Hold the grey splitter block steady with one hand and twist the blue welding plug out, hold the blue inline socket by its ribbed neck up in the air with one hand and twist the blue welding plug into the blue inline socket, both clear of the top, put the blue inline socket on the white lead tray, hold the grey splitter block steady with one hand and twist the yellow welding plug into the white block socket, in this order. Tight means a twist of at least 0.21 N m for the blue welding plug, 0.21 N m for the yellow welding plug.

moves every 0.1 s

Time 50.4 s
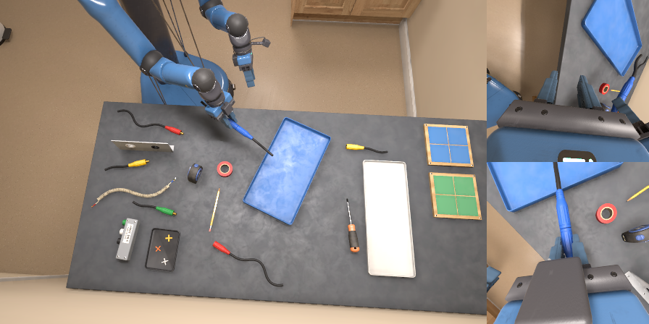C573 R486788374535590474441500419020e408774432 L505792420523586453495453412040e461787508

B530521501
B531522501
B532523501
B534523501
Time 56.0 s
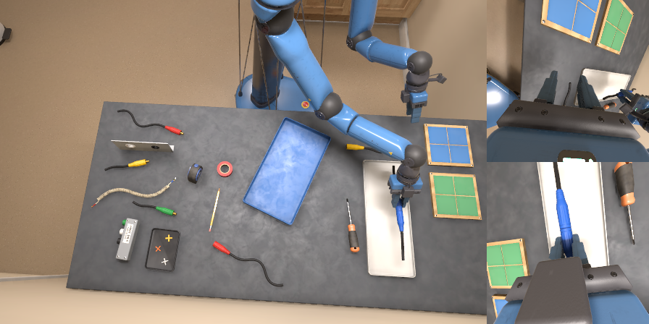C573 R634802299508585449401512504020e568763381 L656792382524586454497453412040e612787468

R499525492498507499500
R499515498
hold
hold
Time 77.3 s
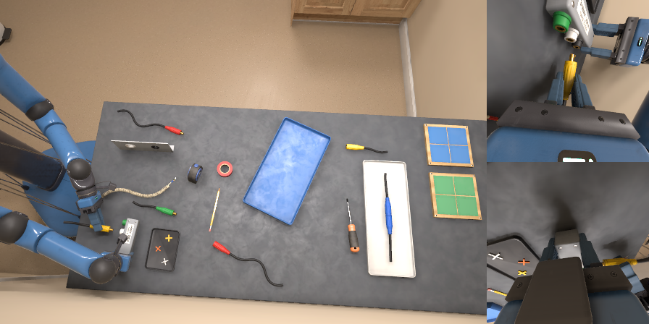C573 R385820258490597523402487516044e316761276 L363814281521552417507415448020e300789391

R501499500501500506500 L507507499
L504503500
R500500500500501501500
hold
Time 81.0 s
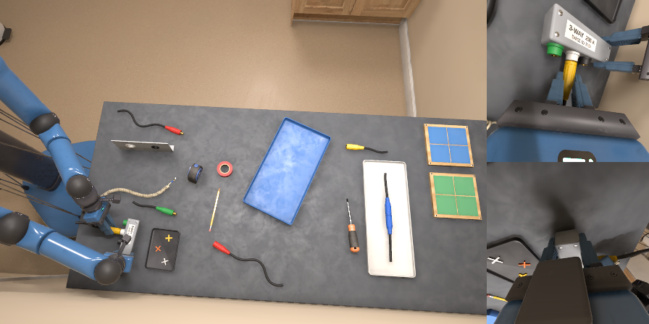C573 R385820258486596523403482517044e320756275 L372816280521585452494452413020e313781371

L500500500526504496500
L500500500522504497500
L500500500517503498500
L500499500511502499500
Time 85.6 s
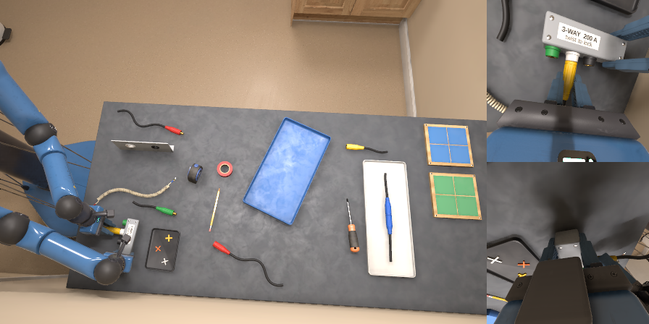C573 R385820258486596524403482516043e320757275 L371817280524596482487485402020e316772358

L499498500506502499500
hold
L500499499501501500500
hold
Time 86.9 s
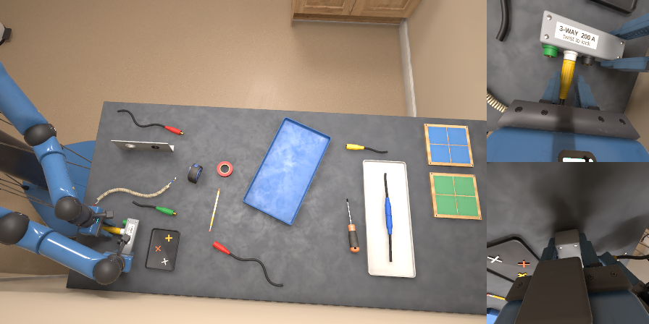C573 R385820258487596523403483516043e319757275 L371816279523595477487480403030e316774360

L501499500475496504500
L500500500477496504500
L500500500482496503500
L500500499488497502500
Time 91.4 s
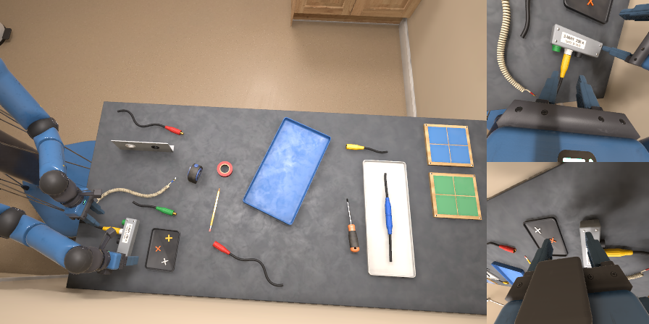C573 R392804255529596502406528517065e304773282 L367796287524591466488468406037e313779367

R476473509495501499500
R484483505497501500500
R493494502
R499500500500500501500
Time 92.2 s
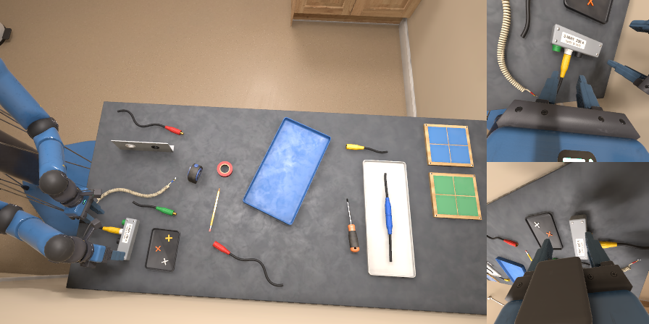C573 R384796257530595496406530516065e301776285 L367796288524591466488468406037e313779367

hold
hold
hold
hold
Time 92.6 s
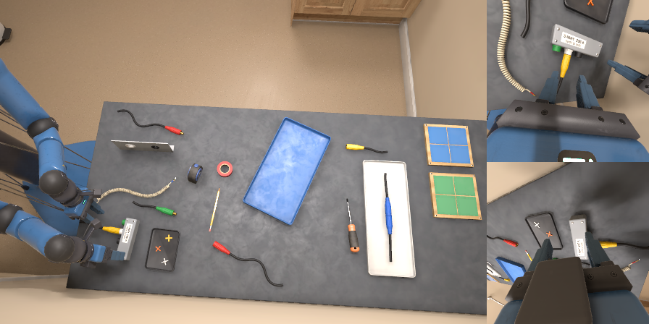C573 R385796257530595496406530516065e301776285 L367796288524591466488468406037e313779367

hold
hold
hold
hold
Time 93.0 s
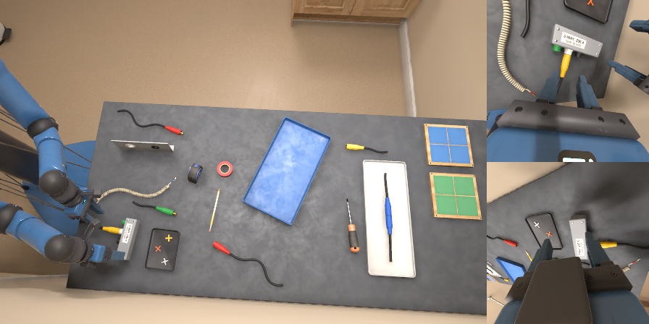C573 R384796257530595496406530516065e301776285 L367796288524591466488468406037e313779367

done
